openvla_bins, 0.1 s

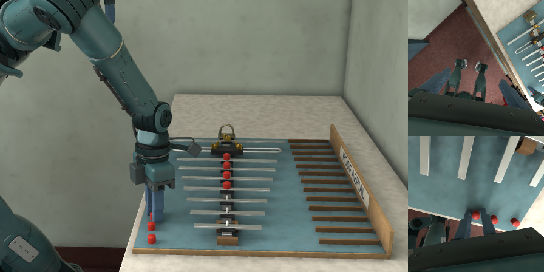R -101 157 1127, -1 94 35, 46 31 -83, 23. L -279 -292 1455, 0 94 34, 64 26 -72, 110. Base. Camera 564, 0 -94 -34

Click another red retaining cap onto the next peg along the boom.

128 128 128 128 128 128 0 128 128 128 128 128 128 255 128 128 128
